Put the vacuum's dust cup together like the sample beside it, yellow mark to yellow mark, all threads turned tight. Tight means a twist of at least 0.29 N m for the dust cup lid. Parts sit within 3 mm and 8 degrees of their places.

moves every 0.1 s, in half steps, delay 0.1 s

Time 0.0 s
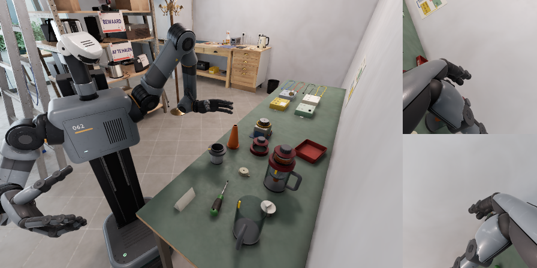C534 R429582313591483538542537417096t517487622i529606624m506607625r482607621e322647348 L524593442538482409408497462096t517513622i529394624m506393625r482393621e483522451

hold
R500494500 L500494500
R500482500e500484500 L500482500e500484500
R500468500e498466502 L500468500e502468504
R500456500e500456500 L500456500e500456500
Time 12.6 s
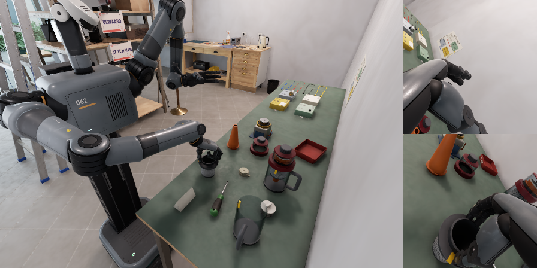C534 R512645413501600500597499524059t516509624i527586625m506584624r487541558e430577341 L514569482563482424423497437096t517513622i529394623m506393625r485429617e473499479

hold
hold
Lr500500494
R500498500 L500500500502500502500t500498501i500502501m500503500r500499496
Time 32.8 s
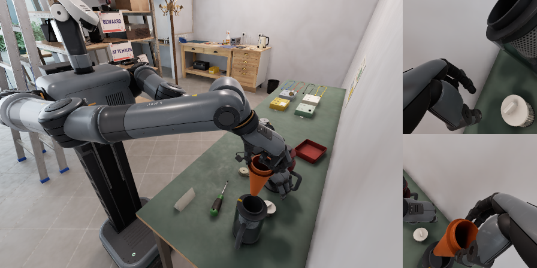C534 R543584338503600506596498471053t517512624i527581625m506583625r486543556e431550340 L574645361540591492466523591017t517476623i526431625m506456575r487460567e475561395

R502508502 L496512497e497500495
R500500500498500500500
hold
hold
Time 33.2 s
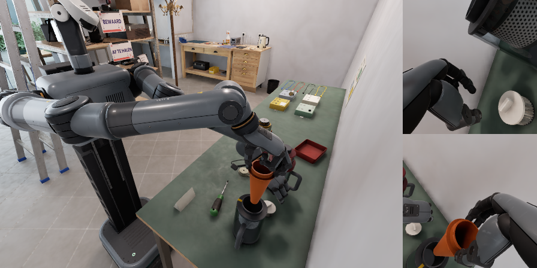C534 R543586338502600499596498472053t517512624i527581625m506583625r486543556e431550341 L573647360546588493468525591017t517476623i526431625m506456575r487460567e474561395

hold
hold
R500500502
L500500500500500498500
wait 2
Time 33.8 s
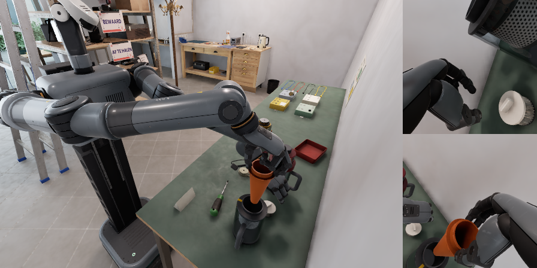C534 R543586338502600499596498472053t517512624i527581625m506583625r486543556e431550341 L573647360547588493468525591017t517476623i526431625m506456575r487460567e474561394

hold
R498524502498500502500
R496552501
R496574501
R498588500
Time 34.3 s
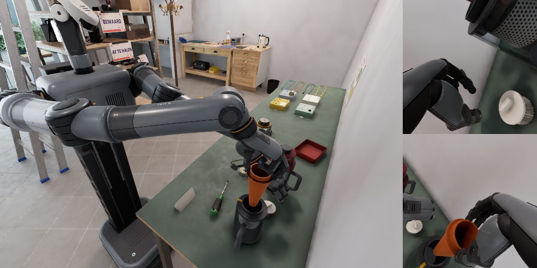C534 R543594339501600498596498472053t517512624i527581625m506583625r486543556e430555339 L573647360547588493468525591017t517476623i526431625m506456575r487460567e474561394

R498594502
R497592504498500500500
R500576502
R500556502
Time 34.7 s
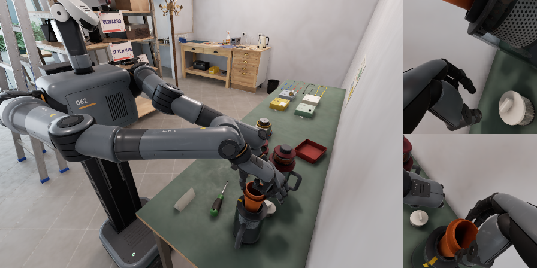C534 R543614339501600497596498472053t517512624i527581625m506583625r486543556e430563338 L573647360547588493468525591017t517476623i526431625m506456575r487460567e474561394

R498538500
R498526500
R500516500
R500510500
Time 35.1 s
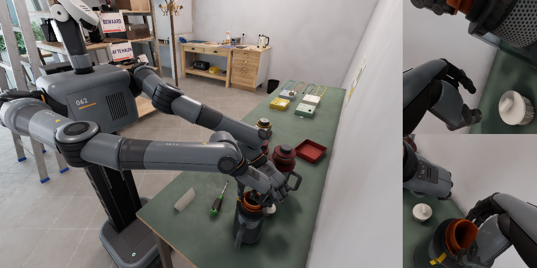C534 R542622339501600497596498472053t517512624i527581625m506583625r486543556e430566339 L573647360547588493468525591017t517476623i526431625m506456575r487460567e474561394

R500508500
R500506502
hold
hold
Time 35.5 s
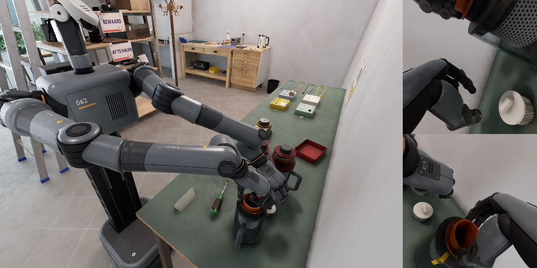C534 R543624339502600496596498472053t517512624i527581625m506583625r486543556e431567339 L573647360547588493468525591017t517476623i526431625m506456575r487460567e474561394

hold
Rt501515499i500493500m500490498 L485514503500500502500t500495500i499505500e502494500
R500496500t500499500i500499500m500499500 L471530502e502490500
Ri500501500m500501500 L473542501502502502500i499505500e508500502
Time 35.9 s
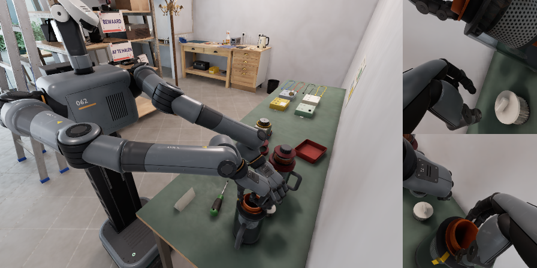C534 R543624339501600497596498472054t517511624i527581625m506583625r486543556e431567339 L570650360546588492468525591012t517473623i525434625m506456575r487460567e474560395

R498494500t500499500i500502500m500502500 L481546502t500497500i499505500e513508507
R498494500t500499500i500503500m500503500 L489540502t500497500i499505500e511514506
R500488500t500498500i500503500m500504500 L498526500t500497500i499506500
R500468500t500492500i501508500m500508500r500499504 L498516500t500496500i499506500
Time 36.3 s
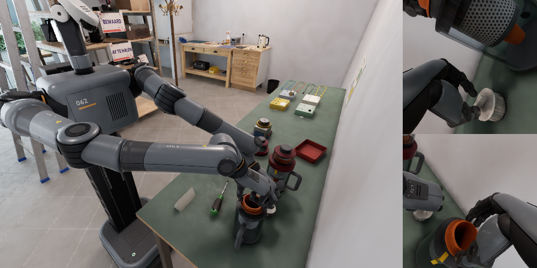C534 R543622339501600497596498472059t517509624i527584625m506586625r486543556e430567338 L568659361545589493468524592005t517470623i525440625m506456575r487460567e476563396

R496446501t500490500i501508500m500508500r500499505 Lt500496500i499506500
R483438503t500493500r500499505
R473442503r500499505 L500502500t501496500i500501499
R479464502r500499505 Lt501500500i500504499
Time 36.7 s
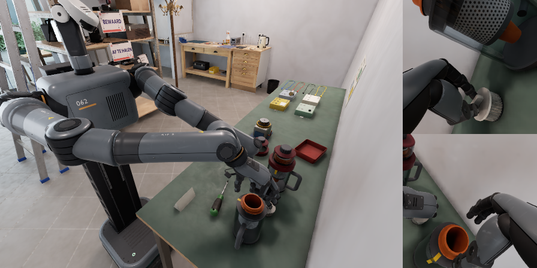C534 R539610339502600496596497472075t517501624i528592625m506593625r487541562e427560333 L568659361545589493468524592000t516466623i524444626m506456575r487460567e476563396

R494490501r500499504 Lt501495499i499509497m500500499r500500499
Lt502491497i499514495m500500497r500500497
Rr500500501 Lt502488496i499515494
Rm500500499r500500501 Li499512495m500500497r500500497
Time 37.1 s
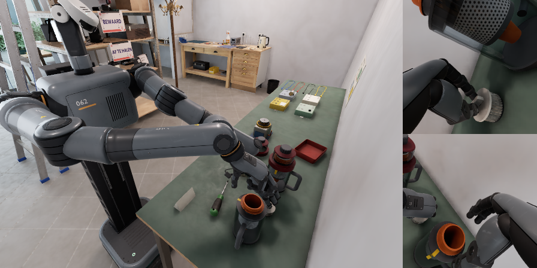C534 R539608339502600497596497472075t517501624i528592625m506593625r487540566e427559332 L568659361545589493468524592000t515465623i524447625m506456572r487460564e476563396

Lt503489497i499510496m500500497r500500497
R496496497502504500500 L500488500500502500500t503495499i500504499m500500497r500500497
R495492493504510499500 L500464500500506500500m500500497r500500497
R491486486504512499500 L498444498500514500500m500500497r500500497e498462500
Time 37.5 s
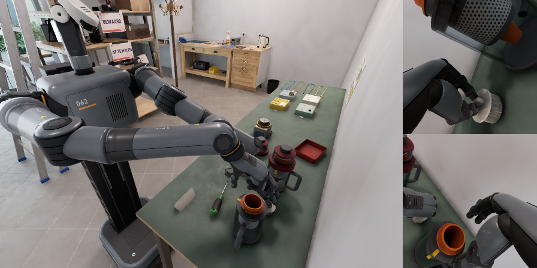C534 R538608339502600498595498468075t517501624i528592625m506593624r487540567e426559332 L568656361545589492470524592000t515465623i524447625m506456569r487460561e476561395

R484480480504512499500 L497434495500526500500m500500497r500499498e509460506
R476476477506512499500 L495430493500532500500t503493498i500506498
R472476476506510499500 L494428489500534500500r500499499
R469476473504510499500 L489426482500536500500t503492498i500507497m500500499r500499499
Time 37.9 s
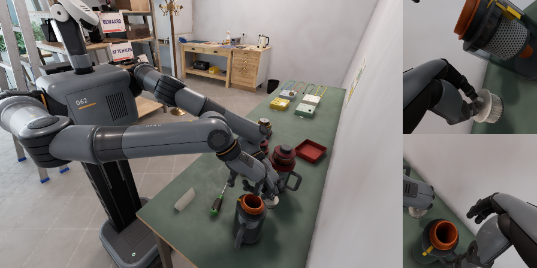C534 R534603334503600502592498460075t517501624i528592625m506593624r487540567e422556327 L567641358542589482491524597000t516465623i524447625m506456566r487459559e477554396

R465480471504508499500 L486422477500536500500t503491497i499509496m500499498e494484499
R465480473504508499500 L481422474502536500500t503492498i500507497r500499499e494484499
R462482474504508499500 L476422469500534500500t503493498i500505498r500499499e498476502
R460484476504506499500 L471424470500534500500t503492498i500506498e500476502
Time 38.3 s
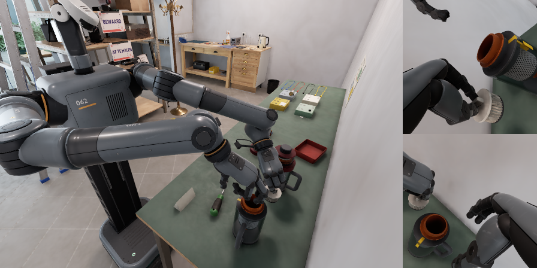C534 R526598328505600505589498454075t517501624i528592625m506593624r487540567e414554319 L563624352536589471518524595000t515465623i524447625m506455564r486457557e476549396

R460486478504506499500 L467428469500536500500t503493498i500505498e497478504
R461490480504506499500 L464434468500536500500t503494498m500500501e501480504
R465492483504506499500 L462440468500534500500r500501501e501480504
R470494488507506497500 L459452469500534500500e501484504
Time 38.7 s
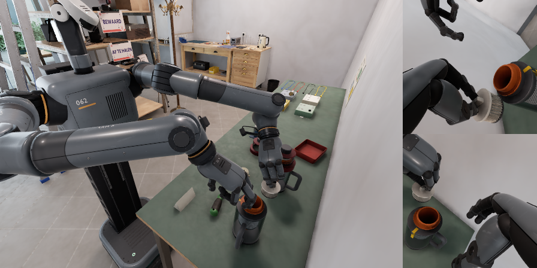C534 R517596324507600507587498450075t517501624i528592625m506593624r487540567e406552313 L554609345527588462543524587000t516465623i524447625m506455565r486457557e475544397

R475496491507506497500 L458462473500534500500e504494503
R483500495504506499500 L462476478500536500500m500501501e504512501
L466494485500536500500
L474512489500534502500t503493498i500506498
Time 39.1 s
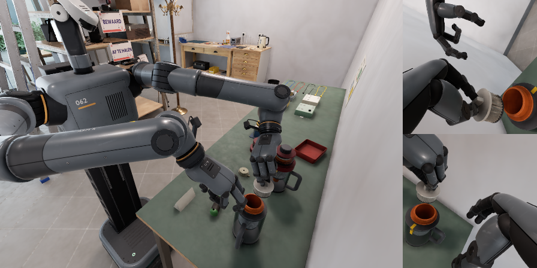C534 R514596322509599510585498447075t517501624i528592625m506593624r487540567e402552311 L545603340517588456565524572000t516466623i524447625m506456566r487458558e476545397

L485528495500528502500t503494499i500505499
L492530500498520500500t502493498
Lt502494498
Lt502494499
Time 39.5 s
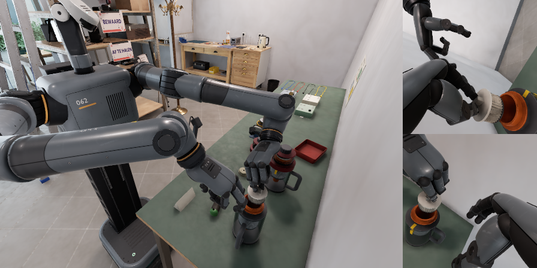C534 R514596323508599510585499447075t517501624i528592625m506593624r487540567e402552311 L543608339510588454575524562000t516465623i524446625m506456566r487458558e480550400

L498498500
hold
L498508500507500504500
R500500500 L496520499518500510500
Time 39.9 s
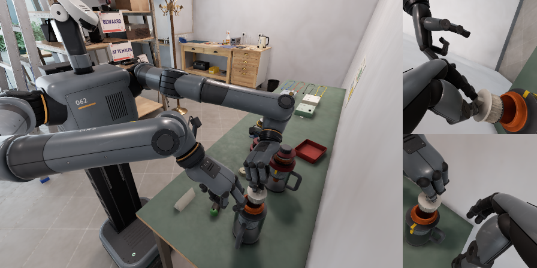C534 R514596323508599510585498447075t517501624i528592625m506593624r487540567e402552311 L543609339509589455575524562000t516465623i524446625m506456566r487458558e481550400

L496526497522498513500
L497518495517498505500
L497510493
L497506493502500498500
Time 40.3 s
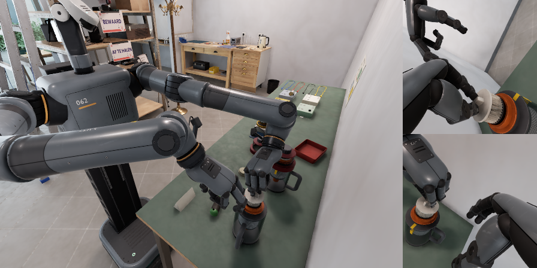C534 R514596322508599510585499447075t517501624i528592625m506593624r487540567e402552311 L542613338504594467573520565000t516465623i524446625m506456566r487458558e484554402

L500506498496500499500
L502506502487500502500
L500512508483500503500
L500516512481500502500
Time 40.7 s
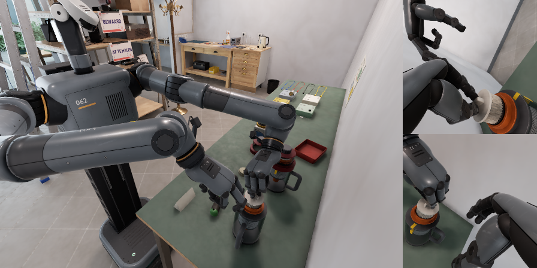C534 R514596322508599510585499447075t517501624i528592625m506593624r487540567e402552311 L542615339504592460573525564000t516465623i524447625m506456566r487458558e484555402

L500520510485500501500
L499522504
L500520502
L500516502
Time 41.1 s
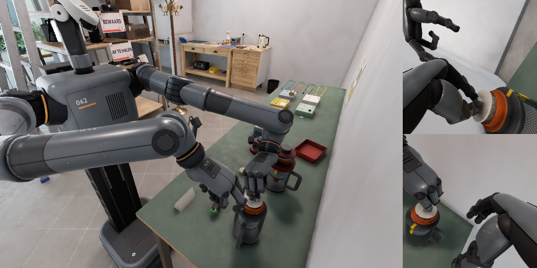C534 R514596323508599510585499447075t517501624i528592625m506593624r487540567e402552311 L542620340503589454573529562000t516465623i524447625m506456566r487458558e484557402

L500512500
L500508500
L500506500t503493498
Lt503492498i499507497m500500499
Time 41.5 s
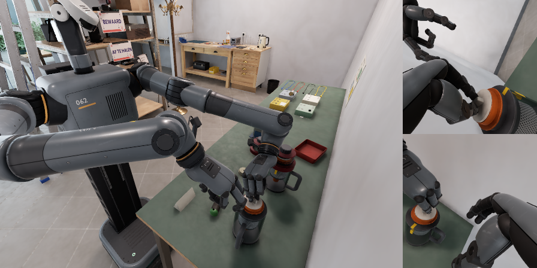C534 R514596323508599510585498447075t517501624i528592625m506593624r487540567e402552311 L542621340504589454573529562000t515465623i524446625m506456566r487458558e485558402

Lt503491497i499509496m500499499r500499499
Lt504490497i499510496m500499498
Lt504489496i499512495
Lt502495499i500506498
L498502500t500501500i500500501m500501501r500501501
Li500499500
L500500500t500502500i500498499
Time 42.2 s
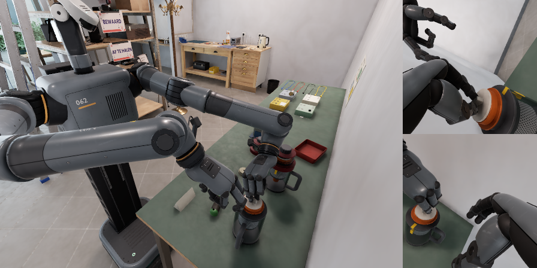C534 R514596323508599510585498447075t517501624i528592625m506593624r487540567e402552311 L542621340504589454573529562000t515465623i524445626m506455564r487458558e485558402

L500496500t500503500i500498499
L500494500t501503500i501496499
L498478500t501509500i501488499m500500504r500501503
L498454502t501509501i501488500m500500506r500501505
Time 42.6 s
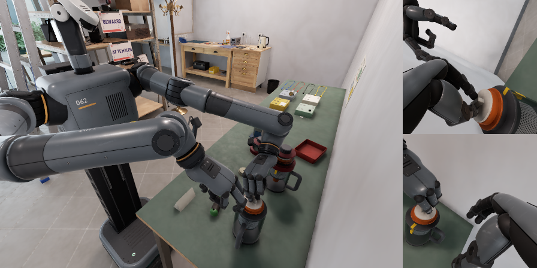C534 R514596322508599510585499447075t517501624i528592625m506593624r487540567e402552311 L542620340503589454573529562002t515468623i524443625m506456565r487458558e484557401

L492440509t501506501i501491500m500501507r500501506e487458491
L484438517t501502500m500500506r500501505
L484450519t501500500
L492476511r500500502
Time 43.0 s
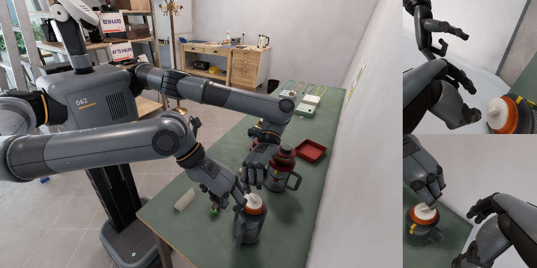C534 R514596322508599510585499447075t517501624i528592625m506593624r487540567e402552311 L540608342504589454573529562014t516475624i525432625m506457573r487460565e479548399

Lm500500501
Lm500500501r500500501
hold
hold
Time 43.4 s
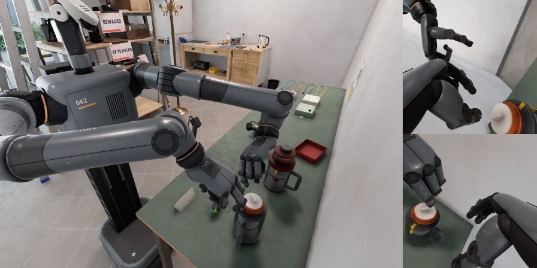C534 R514596322508599510585499447075t517501624i528592625m506593624r487540567e402552311 L540606343503589454573529562015t517475624i525432625m506456575r487460566e479548399

hold
L498498502
hold
hold
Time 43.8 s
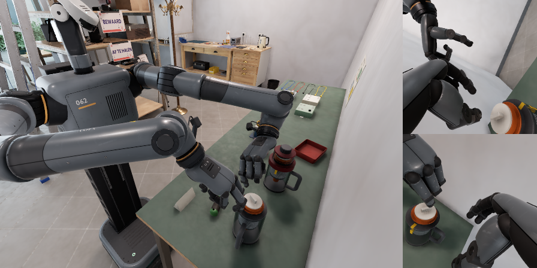C534 R514596323508599510585498447075t517501624i528592625m506593624r487540567e402552311 L539606343503589454573529562015t517475624i525432625m506456575r487460566e479547399

hold
Lt500504501i500495501m500500504
Lt500515502i502483502m500495522
Lt500528500i503470500m500471543
Lt500532498i503469498m500448544
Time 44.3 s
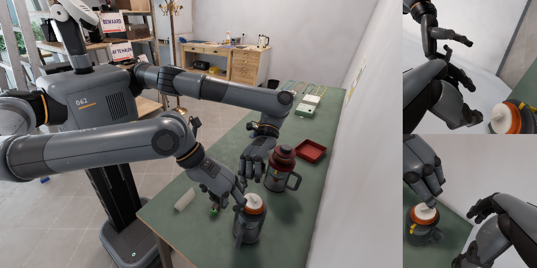C534 R514596322508599510585498447075t517501624i528592625m506593624r487540567e402552311 L539606343503589454573529562038t517488626i527416627m506452598r487460566e479547399

Lt500525496i502480497m500447527
Li501490497m500461508
Lm500481500
hold
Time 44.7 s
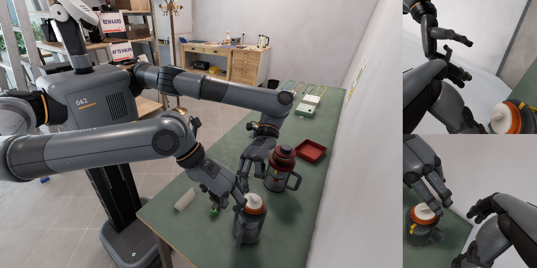C534 R514596322508599510585499447075t517501624i528592625m506593624r487540567e402552311 L539606343503589454573529562096t517513622i529398625m506396625r487460566e479547399

hold
L511480506504486499500t500495502i500499500m500501500
L524462515510472500500t500486502i500504500m500507500
L535448527512468502500t500483502i499510500m500512500
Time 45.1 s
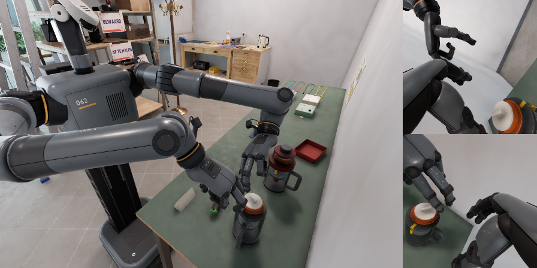C534 R514596322508599510585499447075t517501624i528592625m506593624r487540567e402552311 L542602344508591458566527570095t517508623i529399625m506395625r487460566e476544398

L547440540512468502500i499511500m500512500
L558444555511468504500t500497500i499508500m500511500
L563454564509468504500t500498500i500503500m500505500e520474522
L565464570509470504500i500499500m500499500e525478527
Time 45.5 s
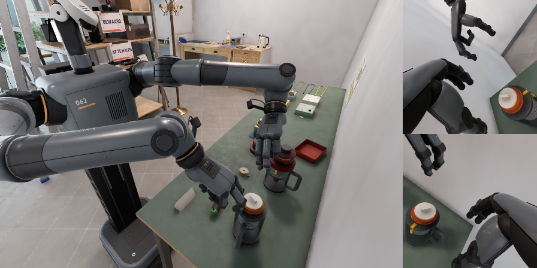C534 R514596322508599510585498447075t517501624i528592625m506593624r487540567e402552311 L554591356514594469546521586071t517497624i527410625m506409625r487460566e478539401

L562472576507472504500t500494500i500499500m500499500r500500499e529486528
L559486581507474504500t500499500i500500499m500502500r500500501e529494528
L556494585507474504500t500499500m500502500r500499500
L554504586507476504500t500494500i500503500m500505500r500500498
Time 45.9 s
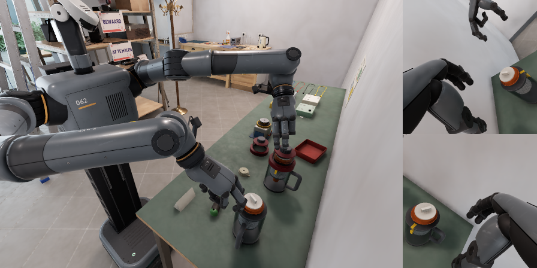C534 R514596322508599510585498447075t517501624i528592625m506593624r487540567e402552311 L568587374517596478527517595068t517494624i527410624m506409625r487460567e485537407

L550512587505476505500t500501500i500501500m500501500r500501500
L547520589505476505500t500502500m500501500r500500501
L543526590505478505500e530508535
L539530589505478505500
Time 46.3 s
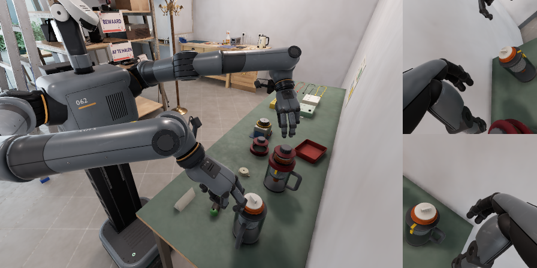C534 R514596322508599510585499447075t517501624i528592625m506593624r487540567e402552311 L579591394516598485509514599067t517494624i527411625m506411625r487460567e492539414

L535534589504478503500
L533538588504478503500
L529542587503478505500
L527546587505478505500e529518538
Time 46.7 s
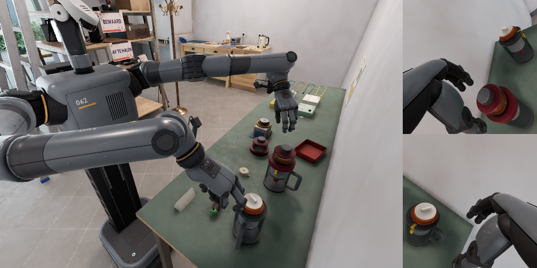C534 R514596322508599510585498447075t517501624i528592625m506593624r487540567e402552311 L586599413514598490491511599067t517495624i527411625m506411625r487459567e499544422

L525550587505478505500e525522538
L519552587503478505500e522528533
L515554587503476505500e520530531
L512556584503476507500e518528534
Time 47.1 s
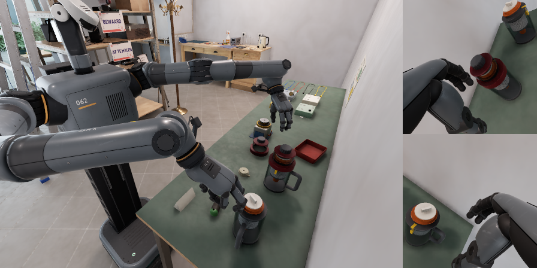C534 R514596323508599510585498447075t517501624i528592625m506593624r487540567e402552311 L591611433511599496474507596067t517495624i527411625m506411625r487459567e504549430

L510560582501474506500
L506562581501472506500
L503562578503468507500
L498560571502466509500
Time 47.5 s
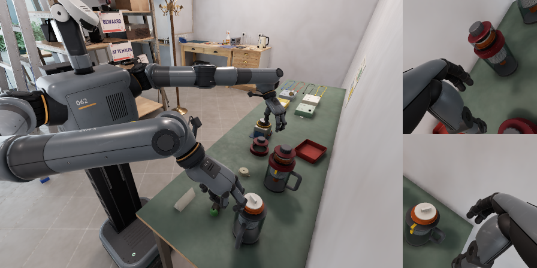C534 R514596323508599510585498447075t517501624i528592625m506593624r487540567e402552311 L592625451506600499453504588067t517495624i527411625m506411625r487459567e507557436

L494556558500466508500
L494548540501470506500
L495540524501474506500e502514498
L498522512501484504500
